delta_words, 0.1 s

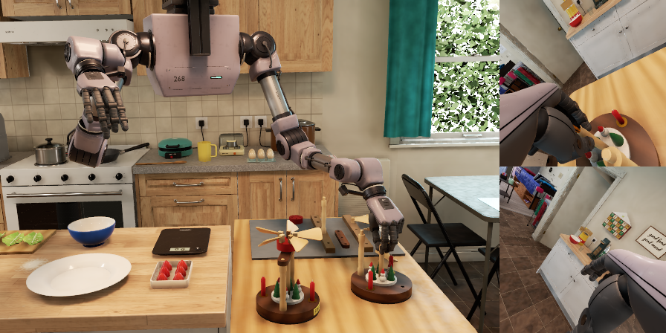R -295 134 1006, 13 97 -22, 50 -26 -83, 96, tips 15 -12 123, 26 105 124, 5 106 125, -16 106 122, -40 102 103. L 350 502 1224, 1 100 -3, -33 3 94, 7, tips 16 -36 124, 21 -59 125, 5 -57 125, -12 -43 56, -28 -40 51. Base. Camera 1485, 0 21 98, 100 2 0

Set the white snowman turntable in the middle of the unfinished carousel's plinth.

R right 0 L down 1 tipaway 0 open 1t500500500i500499500m500499500r500500500l500500500
